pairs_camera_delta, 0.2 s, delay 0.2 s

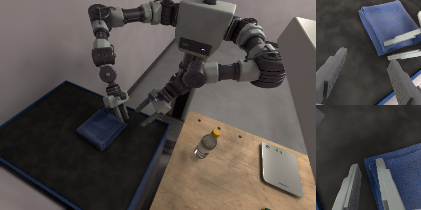R -161 77 690, 26 93 26, -56 37 -75, 26. L -78 55 629, -74 62 27, -40 -72 57, 70. Camera 613, 9 -65 -76

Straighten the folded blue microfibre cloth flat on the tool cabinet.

R: position x=-3 y=+12 z=+12 rotation rx=-0.2 ry=-0.3 rz=+0.3 grip=-6 | L: position x=+0 y=+0 z=+0
